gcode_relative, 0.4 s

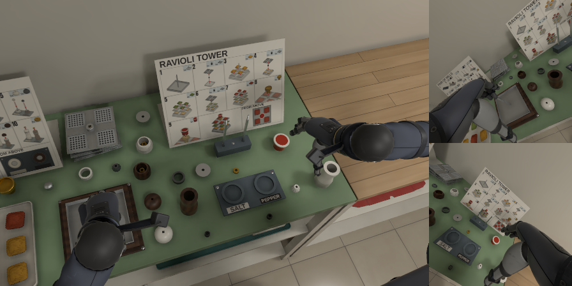R 455 -141 301, 0 0 -100, 100 0 0, 96, tips 15 -12 123, 21 106 124, 4 106 125, -13 107 122, -28 104 102. L 446 331 260, 0 0 -100, -100 0 0, 91, tips 15 12 123, 19 -106 124, 4 -82 122, -13 -89 122, -28 -97 106. Base. Camera 158 266 1015, 46 -24 -85, -35 -93 7

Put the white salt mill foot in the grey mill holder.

T2 G91 G1 X0.0 Y0.0 Z0.0 A0.0 B0.0 C0.0 S71.8
T2 M100 (index) -1.5 0.0 0.0
T2 M100 (middle) 2.5 18.0 -32.4
T2 M100 (ring) 2.8 25.2 -45.3
T2 M100 (little) 4.4 42.1 -46.9
